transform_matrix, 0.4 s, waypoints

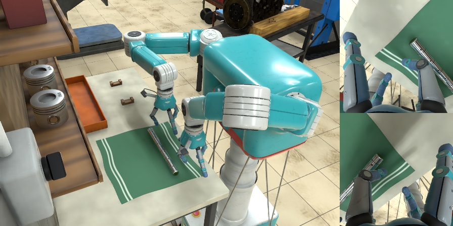R 322 -112 49, 0 0 -100, -100 -5 0, 49, tips 0 -35 124, 96 0 109, 0 28 123, -96 0 108. L 311 115 52, -1 0 -100, 100 4 -1, 35, tips 0 24 123, 94 0 111, 0 -24 123, -92 0 112. Base. Camera 666 783 814, -30 -74 -60, -93 37 1
right matrix: 0.052 -0.999 -0.002 0.322 -0.999 -0.052 -0.004 -0.112 0.004 0.003 -1.000 0.049; gripper: 0.049; thumb: 0.000 -0.035 0.124; index: 0.096 0.000 0.109; middle: 0.000 0.028 0.123; ring: -0.096 0.000 0.108
left matrix: -0.036 0.999 -0.010 0.311 0.999 0.036 0.000 0.115 0.000 -0.010 -1.000 0.052; gripper: 0.035; thumb: 0.000 0.024 0.123; index: 0.094 0.000 0.111; middle: 0.000 -0.024 0.123; ring: -0.092 0.000 0.112
base: 0.000 0.000 0.000

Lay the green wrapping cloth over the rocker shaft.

right matrix: 0.050 -0.999 -0.002 0.322 -0.999 -0.050 -0.004 -0.112 0.004 0.003 -1.000 0.042; gripper: 0.027; thumb: 0.000 -0.026 0.122; index: 0.097 0.000 0.109; middle: 0.000 0.022 0.122; ring: -0.095 0.000 0.108
left matrix: -0.035 0.999 -0.009 0.311 0.999 0.035 -0.001 0.115 0.000 -0.009 -1.000 0.044; index: 0.097 0.000 0.108; ring: -0.096 0.000 0.108
